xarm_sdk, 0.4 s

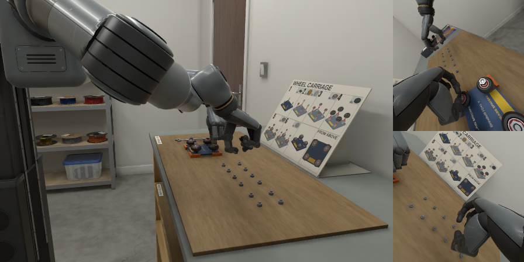R 509 -110 998, 0 0 -100, 98 19 0, 8, tips 17 29 108, 25 64 109, 6 43 75, -13 40 66. L 505 161 952, 1 1 -100, -8 100 1, 1, tips 17 -33 107, 25 -56 109, 6 -44 67, -13 -42 60. Base. Camera 244 -835 1243, 19 95 -23, 98 -19 0
right.set_servo_cartesian([509.0, -110.4, 998.4, -179.9, 0.0, 101.1])
right.set_gripper_position(74)
right.move_thumb(17.3, 28.8, 107.9)
right.move_index(25.5, 63.7, 109.2)
right.move_middle(5.6, 43.5, 74.6)
right.move_ring(-13.1, 40.3, 66.4)
left.set_servo_cartesian([505.2, 160.5, 951.7, 179.3, 0.7, -175.7])
left.set_gripper_position(7)
left.move_thumb(16.9, -32.8, 107.2)
left.move_index(24.8, -56.2, 108.7)
left.move_middle(5.6, -43.9, 67.2)
left.move_ring(-13.4, -41.6, 60.1)
base.move(0.0, 0.0, 0.0)

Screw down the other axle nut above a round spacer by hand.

right.set_servo_cartesian([510.0, -109.5, 998.2, -179.8, 0.0, 101.1])
right.set_gripper_position(76)
right.move_thumb(16.6, 28.1, 108.0)
right.move_index(24.9, 63.8, 109.1)
right.move_middle(5.6, 43.5, 74.7)
right.move_ring(-13.2, 40.3, 66.5)
left.set_servo_cartesian([504.9, 158.7, 950.5, 179.8, 0.5, -216.1])
left.set_gripper_position(0)
left.move_thumb(17.2, -34.4, 106.7)
left.move_index(24.8, -54.2, 107.3)
left.move_middle(5.6, -43.9, 66.1)
left.move_ring(-13.3, -42.2, 58.4)
